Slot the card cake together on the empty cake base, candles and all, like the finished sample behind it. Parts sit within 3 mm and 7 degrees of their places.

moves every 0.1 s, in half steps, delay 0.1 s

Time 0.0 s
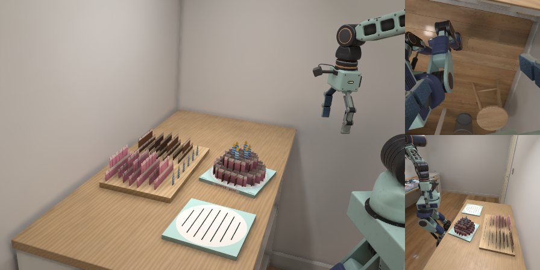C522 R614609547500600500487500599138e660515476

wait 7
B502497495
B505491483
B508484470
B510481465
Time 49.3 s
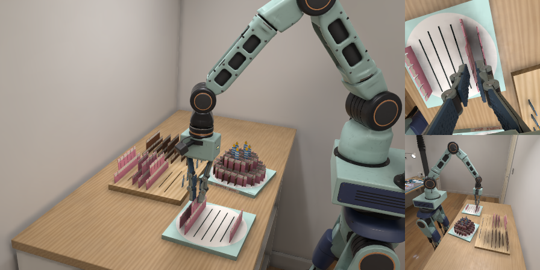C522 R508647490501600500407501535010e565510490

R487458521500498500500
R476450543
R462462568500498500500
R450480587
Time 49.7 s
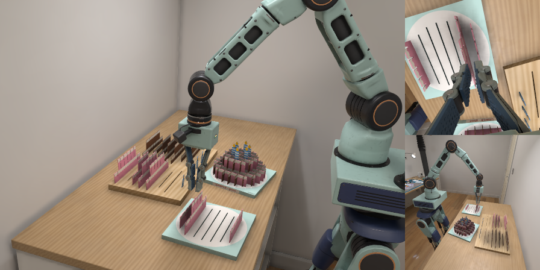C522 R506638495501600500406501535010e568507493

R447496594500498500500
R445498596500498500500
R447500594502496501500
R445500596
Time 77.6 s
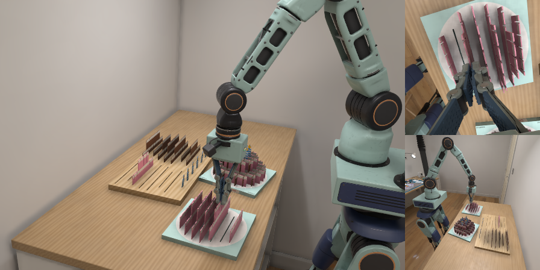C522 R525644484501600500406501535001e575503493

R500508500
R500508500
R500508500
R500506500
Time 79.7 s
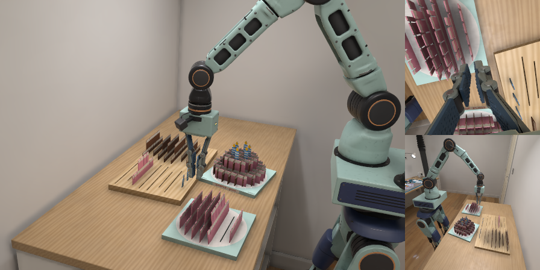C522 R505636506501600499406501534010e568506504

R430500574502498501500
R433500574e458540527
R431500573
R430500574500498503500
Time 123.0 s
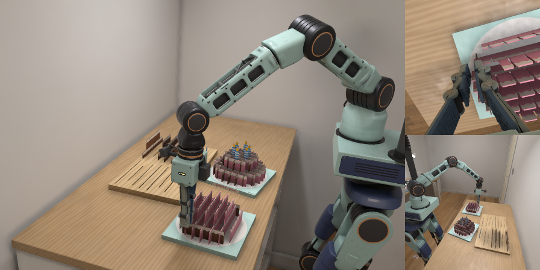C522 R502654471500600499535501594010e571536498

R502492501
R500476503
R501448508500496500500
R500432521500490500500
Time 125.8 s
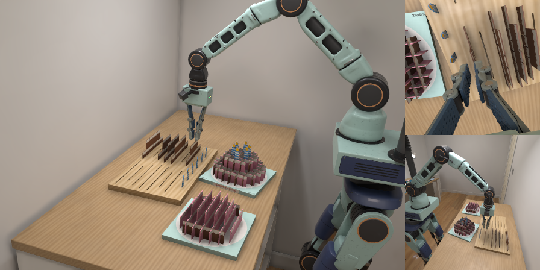C522 R504642589500600500406500534010e572519569

R501510514
hold
R500498500502500501500
hold
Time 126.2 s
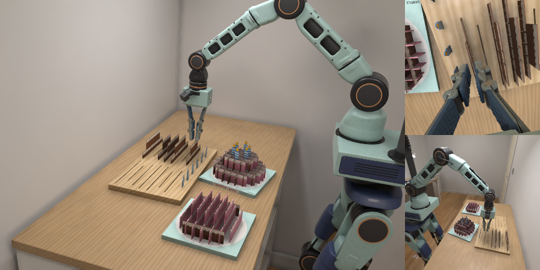C522 R504644592500600499405500530010e572521572

hold
R498506499
R498510499
R500516497
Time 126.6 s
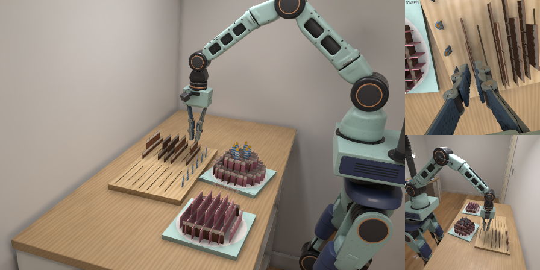C522 R504645592500600500405500530010e572521572

R500520497
R500520497
R500514500
hold
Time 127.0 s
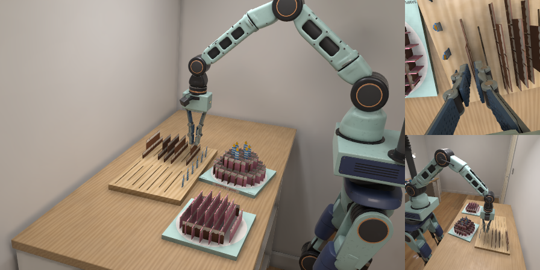C522 R504648591500600500405500530010e570523572

hold
R500500500500500500490
hold
hold
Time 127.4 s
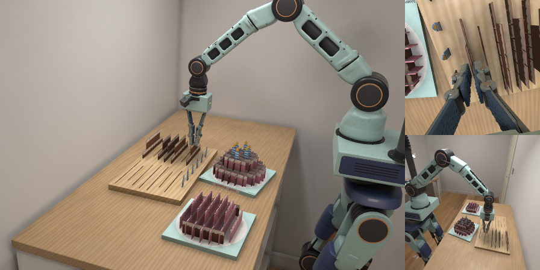C522 R504649592500600500405500530001e570523572

hold
hold
hold
R500488500
R500470500
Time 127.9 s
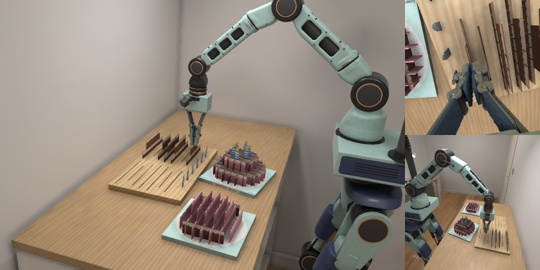C522 R504649592500600500405500530001e570523572

R500442500
R501420498
R501410490500504500500
R501412477498512499500
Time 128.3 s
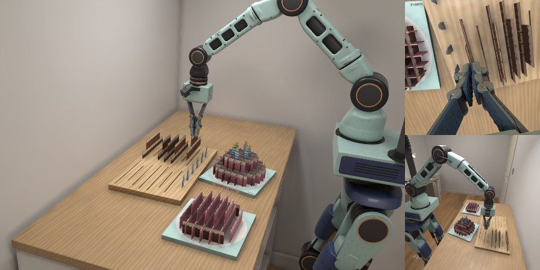C522 R504637592499600500405499530001e574518570

R505436449498522499500
R508466422501532498500
R508488406501538498500e510478440
R508496403498538499500e508482443
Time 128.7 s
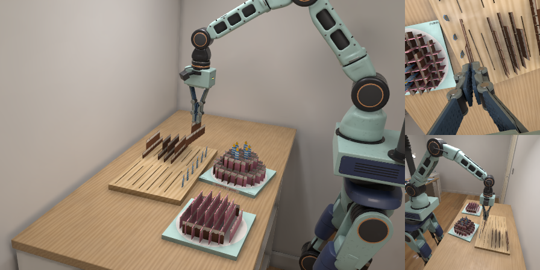C522 R505623581499600500410499545001e580510563

R509498404497536500500
R511500406498536499500
R509500404498538499500
R506500405500538500500
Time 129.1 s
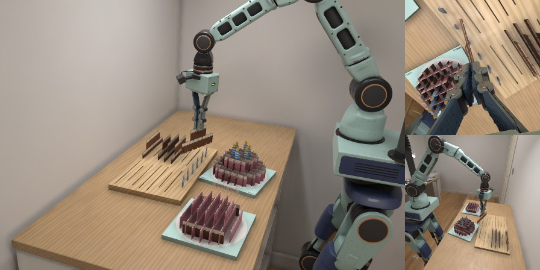C522 R507623560500600500426500568001e582506551

R508500406499538502500
R511500403499538502500
R511500403498538499500
R508500403498538499500
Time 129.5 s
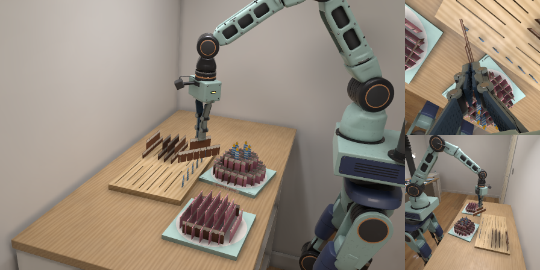C522 R509623540499600500449499586001e584505541

R508500406498536499500
R509500404499536502500
R509500404499538502500
R509500404497538500500
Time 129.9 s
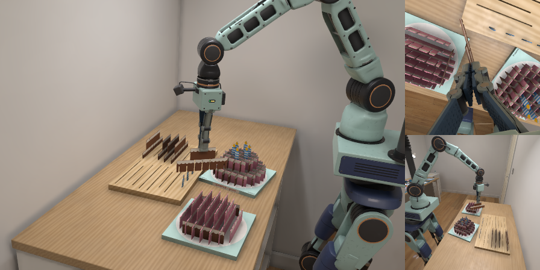C522 R511623516500600500478500598001e585506529

R509500404498538499500
R508500406500538500500
R508502403499538502500
R509504404499536502500
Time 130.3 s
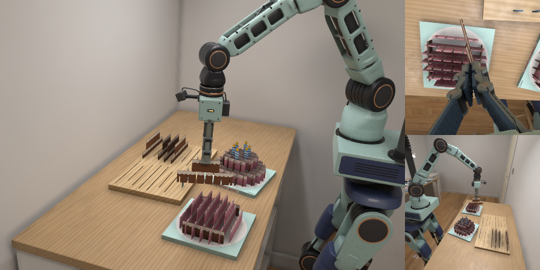C522 R513623498500600500503500600001e585507522

R508506412497534500500
R508508422497532500500
R506508444499524502500
R503508466500514500500
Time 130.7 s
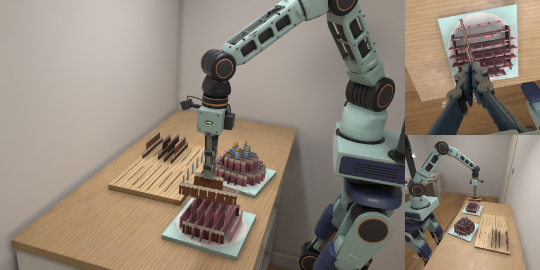C522 R515624479500600500529500596001e585511512

R502506486
hold
hold
hold
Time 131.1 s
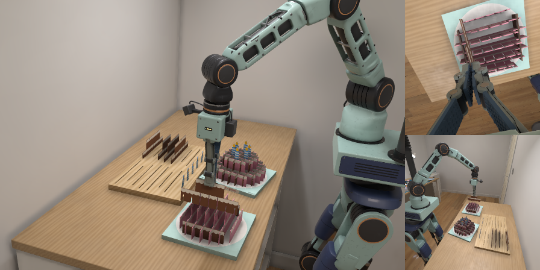C522 R516625475500600500535500594001e585513509

hold
R499504502
R497508503
R497512503
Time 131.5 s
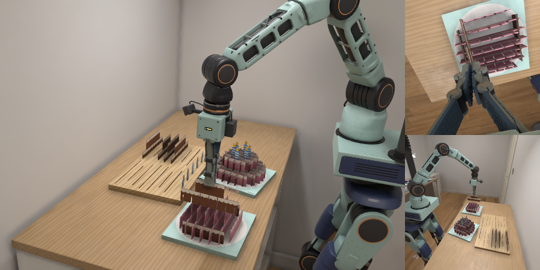C522 R516626475500600500535500594001e585513509

R499512502
R500512500
R500512500
R500512500
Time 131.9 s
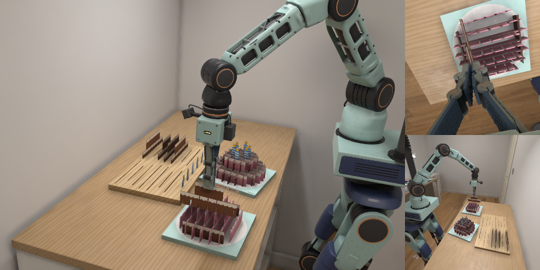C522 R515629475500600500535500594001e584514509

R500510500
R500510500
R500512500
R501512498
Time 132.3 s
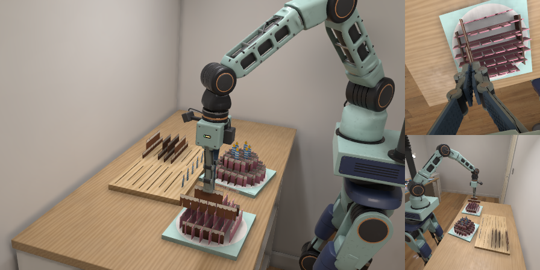C522 R515631475500600500535500594001e583515508

R501510498
R498510499
R500512500
R500512500
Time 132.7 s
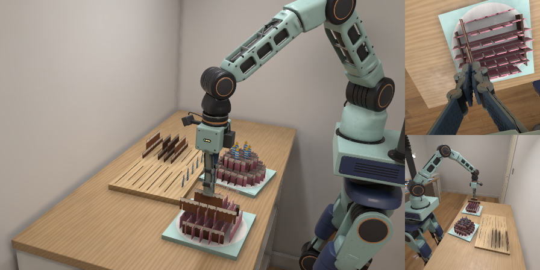C522 R515633475500600500535500594001e582516508

R500512500
R500512500
R500512500
R500510500
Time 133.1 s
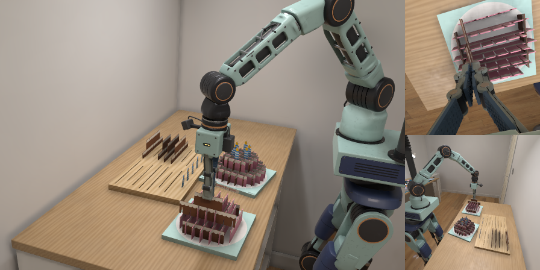C522 R515636475500600500535500594001e581517507

R500510500
R500512500
R500512500
R500512500e501506490
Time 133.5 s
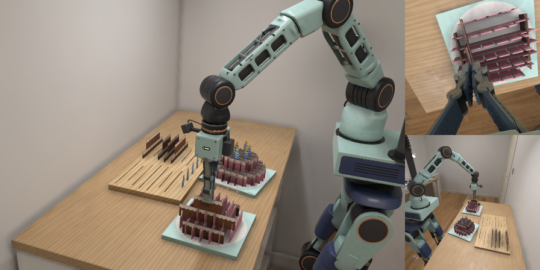C522 R515638475500600500535500594001e581518507

R500512500
R501512498
R500510500
R500510500
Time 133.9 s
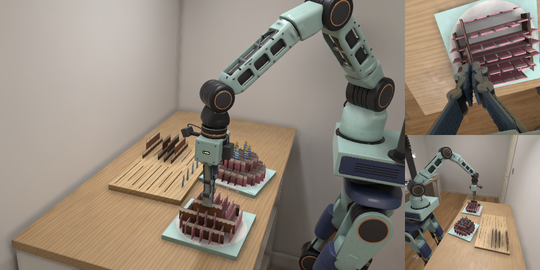C522 R516641475500600500535500594001e580519505

R500510500
R500512500
R500512500
R500508500
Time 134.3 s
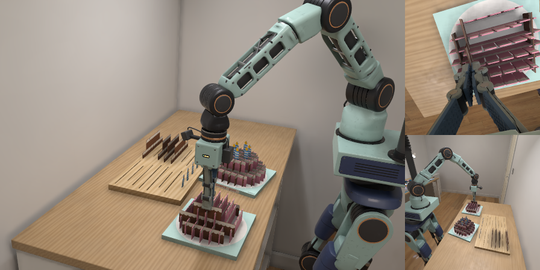C522 R516644475500600500535500594001e579520505

hold
hold
R500500500500502500510
R500500500500502500504
R500500500500500500500
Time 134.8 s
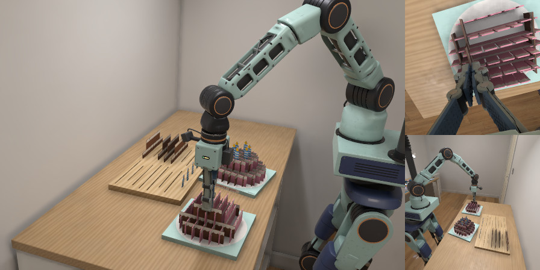C522 R516644475500600500535500594002e579520505

R500494500
R500488500
R500484500
R498486499
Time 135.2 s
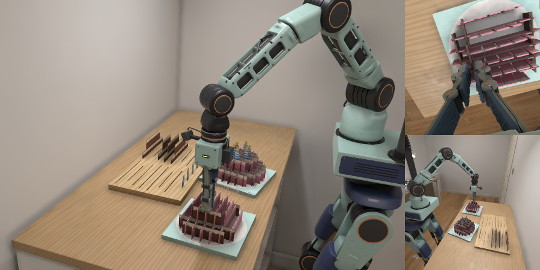C522 R516643475500600500535500594010e580520505

R497492492
R496500486
R496510489
R497516495
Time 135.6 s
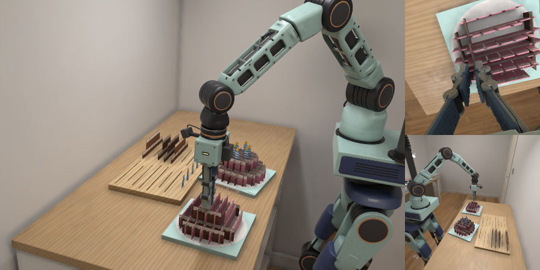C522 R515641473500600500535500594010e580520504

R498516499
R500514500
R500510500
hold
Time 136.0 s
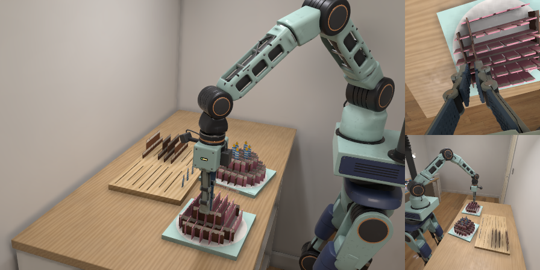C522 R515644473500600500535500594010e579522503

hold
R499494507500496500500
R497482519500490500500
R493476544500482500500
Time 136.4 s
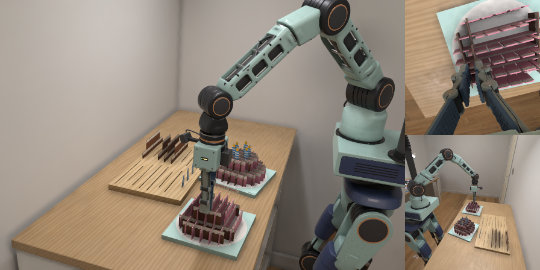C522 R514643474500600500532500595010e579521505

R488476572500472500500
R483484592500466500500
R480492599500464500500
R479498603501462498500
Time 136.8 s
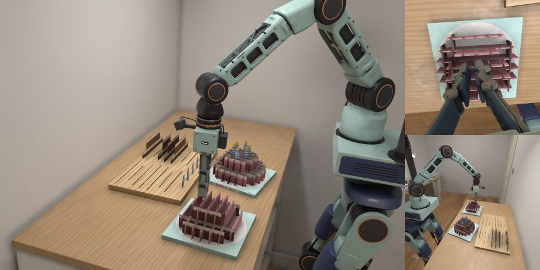C522 R511639493499600500508500600010e577516516

R481500603501462498500
R481500603500462500500
R481500603500462500500
R480500602503462500500
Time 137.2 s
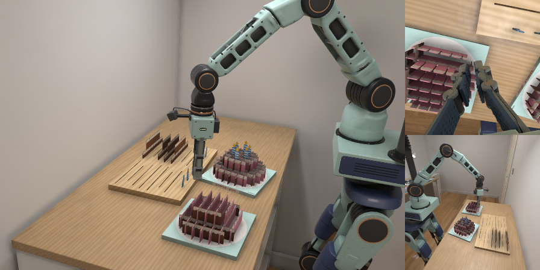C522 R507639512500600499483501599010e575514526

R480500602503462500500
R480500605500460500500
R480500605500462500500
R481500603501462498500
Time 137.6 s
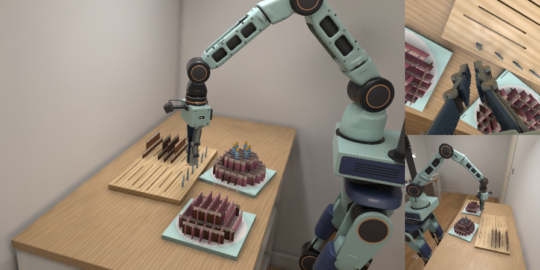C522 R503639535500600499455501590010e572515539

R481500603503462500500
R481500603502462501500
R483500602500462500500
R481500603500462500500
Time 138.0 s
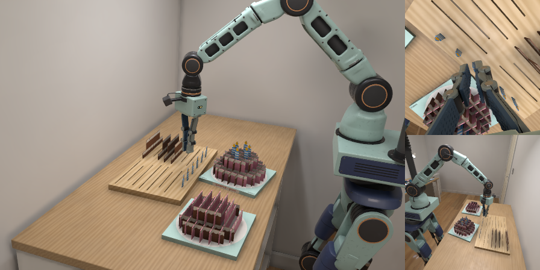C522 R498639557500600500432500573010e570517552

R479500603500462500500
R480502605502462501500
R481506600502462501500
R484512595502464501500
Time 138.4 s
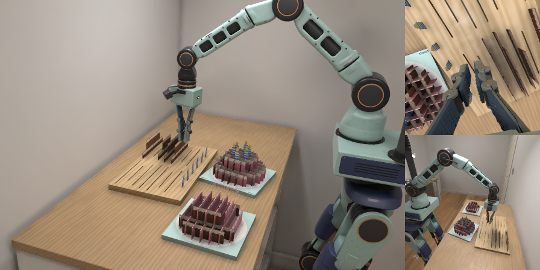C522 R494639579500600500414500551010e568522566

R484516585500468500500
R489518562500476500500
R494516534502486501500
R497508513502494501500
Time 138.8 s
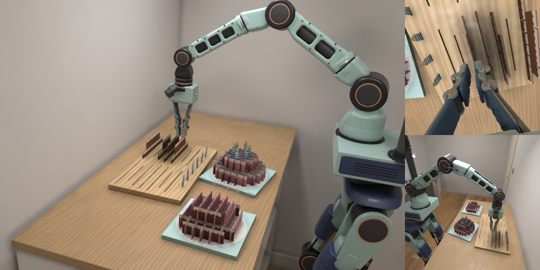C522 R491643595500600499405501531010e566530576

hold
hold
hold
R501506498
R503512497
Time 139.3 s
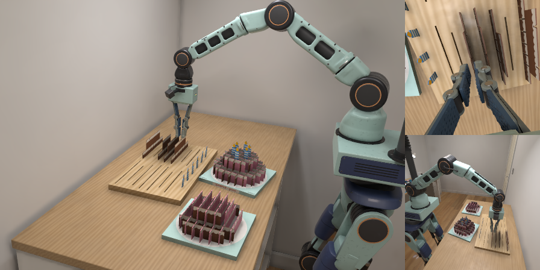C522 R491643596500600500405500530010e566531577

R503520497
R503524497
R501522498
R499514502
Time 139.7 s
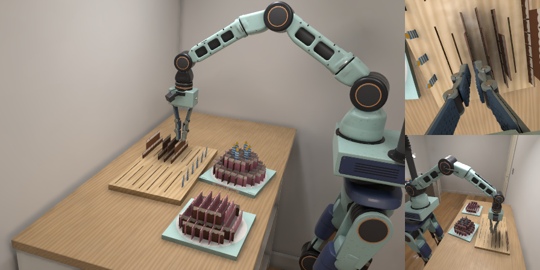C522 R491647595500600500405500530010e565532578

hold
hold
R500500500500500500490
hold
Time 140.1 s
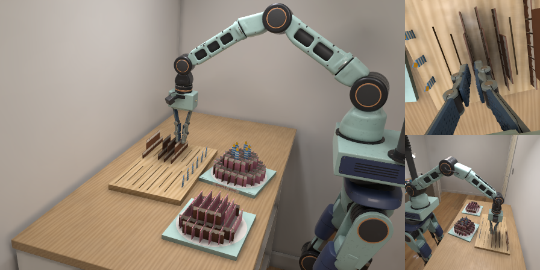C522 R491649596500600500405500530010e565533578

hold
hold
hold
hold
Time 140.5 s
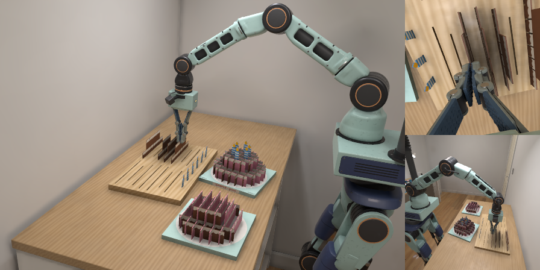C522 R491649596500600500405500530001e565534578

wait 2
R500486500
R500470500
R501444498
R501422498
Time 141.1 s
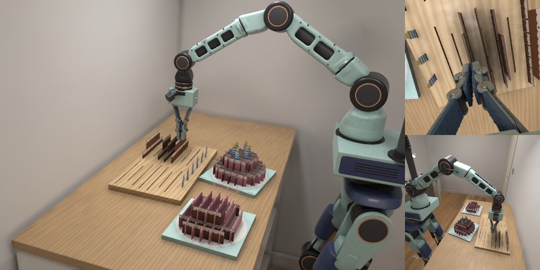C522 R491643596500600500405500530001e567530577

R502406491501504498500
R504408480501510498500
R511434451498522499500
R519466424498534499500
